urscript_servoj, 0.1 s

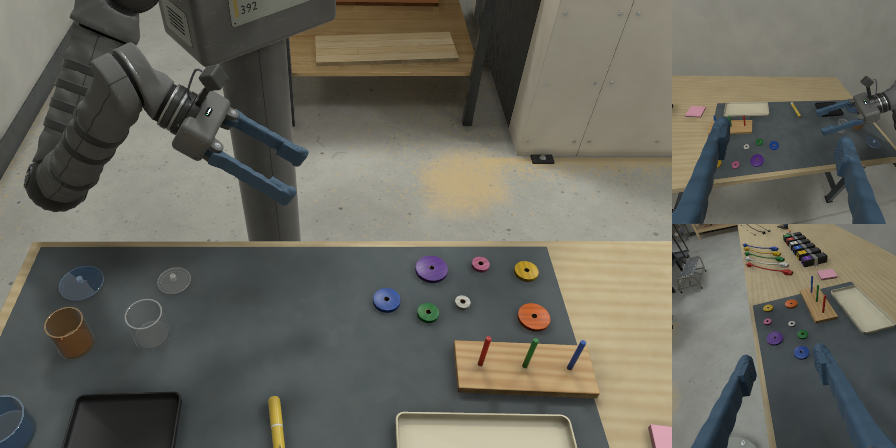R joints 15 40 8 138 -141 101 -34, 479 -217 1075, 62 58 -53, 69 -72 3, 70. L joints 72 48 -27 140 -126 93 6, 426 82 1287, 58 -71 -41, -78 -62 -4, 124. Camera 1035 -547 1654, -55 41 -73, 60 80 -1
servoj([0.2579, 0.6956, 0.1462, 2.4158, -2.4682, 1.7555, -0.5999]) # right
rq_move(110) # right
servoj([1.2592, 0.8393, -0.4683, 2.4496, -2.2036, 1.6163, 0.1003]) # left
rq_move(0) # left

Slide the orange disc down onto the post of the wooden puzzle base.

servoj([0.5149, 0.6631, -0.2165, 2.3001, -2.7211, 1.7917, -0.4085]) # right
servoj([1.2558, 0.8399, -0.4655, 2.4497, -2.2015, 1.6136, 0.0991]) # left
